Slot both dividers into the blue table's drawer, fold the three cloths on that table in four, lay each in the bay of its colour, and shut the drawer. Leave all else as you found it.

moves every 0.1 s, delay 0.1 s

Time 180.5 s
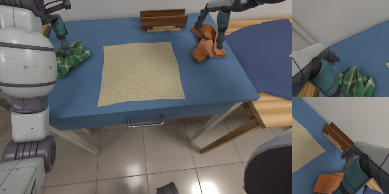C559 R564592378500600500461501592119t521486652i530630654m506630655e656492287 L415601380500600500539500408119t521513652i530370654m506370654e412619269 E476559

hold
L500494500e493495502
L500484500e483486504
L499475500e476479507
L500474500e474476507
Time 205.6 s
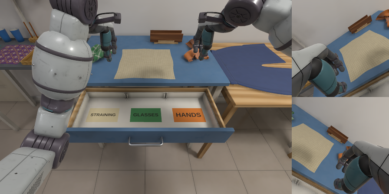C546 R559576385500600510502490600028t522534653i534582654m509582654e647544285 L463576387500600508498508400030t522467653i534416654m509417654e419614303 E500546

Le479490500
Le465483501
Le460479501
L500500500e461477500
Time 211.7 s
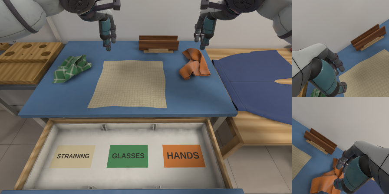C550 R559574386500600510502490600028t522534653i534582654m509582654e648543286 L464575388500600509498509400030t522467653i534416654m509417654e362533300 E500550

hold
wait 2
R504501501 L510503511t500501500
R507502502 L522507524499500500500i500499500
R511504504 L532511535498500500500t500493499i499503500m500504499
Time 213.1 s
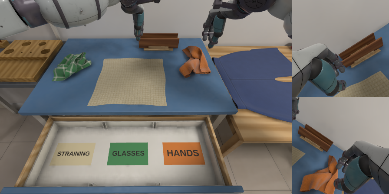C550 R569577389500600509502491600028t522534653i534582654m509582654e651544281 L494584420500600503498503400022t521462653i534420654m509420654e399536325 E500550

R512504504 L537513541500500500500e557506518
R513503504 L537513541500500500500e561507516
R513503504500499500500 L537511541500500500500e564506512
R511504503 L534511536500500500500e562506509
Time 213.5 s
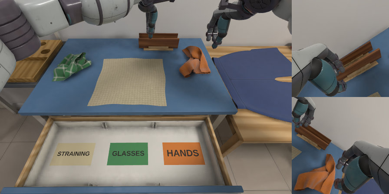C550 R574579391500600509502491600028t522534653i534582654m509582654e652544279 L510589437500600500498500400026t521465653i534419654m509418655e423538332 E500550

R509503503 L528508530e554504505
R505501502 L515506517
L505501507
hold
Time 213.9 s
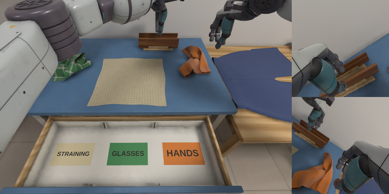C550 R578580392500600508501492600028t522534653i534582654m509582654e653544277 L521593448500600499498499400026t521465653i534419654m509418655e444540334 E500550

hold
hold
hold
R501501500
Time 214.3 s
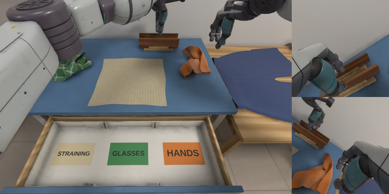C550 R578580392500600509501491600028t522534653i534582654m509582654e654544277 L521593449500600500498500400026t521465653i534419654m509418655e445540335 E500550

L501500501
hold
hold
hold
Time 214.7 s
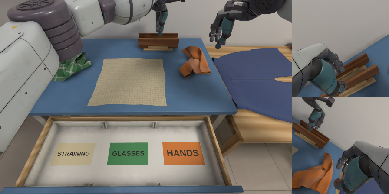C550 R578580392500600509501491600028t522534653i534582654m509582654e654544277 L521593449500600500498500400026t521465653i534419654m509418655e445540335 E500550

L499513504
L498526507
L498534507499500500500
R501501501 L499532504
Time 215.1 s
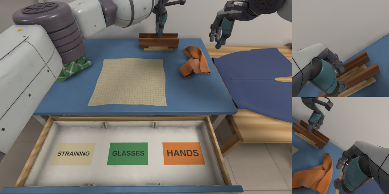C550 R578580392500600509501491600028t522534653i534582654m509582654e654544277 L521598451500600500498500400026t521465653i534419654m509418655e447543335 E500550

L500530501
L500527500e502511499
L499516500
hold
